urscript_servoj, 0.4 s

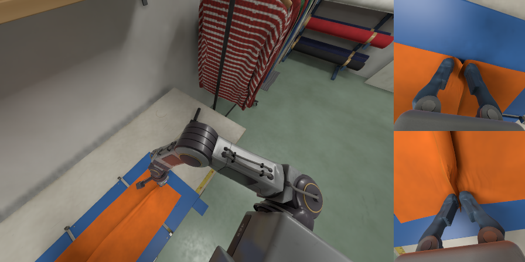R joints 114 -14 12 87 -9 -22 -68, 410 -30 881, 0 26 -97, 100 0 0, 2. L joints 110 48 26 74 47 -21 28, 401 454 882, 0 8 -100, 100 -1 0, 17. Torso joints 532. Base. Head -52 59. Camera 202 -53 1559, 32 -40 -86, -79 -62 0
servoj([1.9914, -0.2434, 0.2172, 1.5168, -0.1622, -0.3810, -1.1943]) # right
rq_move(249) # right
servoj([1.9129, 0.8306, 0.4521, 1.2908, 0.8186, -0.3655, 0.4862]) # left
rq_move(196) # left
set_torso([0.532])
set_base([0.000, 0.000, 0.0000])
set_head([-0.9052, 1.0327])

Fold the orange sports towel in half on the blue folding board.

servoj([1.9877, -0.2449, 0.2163, 1.5178, -0.1609, -0.3765, -1.1951]) # right
rq_move(255) # right
servoj([1.9077, 0.8298, 0.4523, 1.2961, 0.8168, -0.3560, 0.4915]) # left
rq_move(239) # left
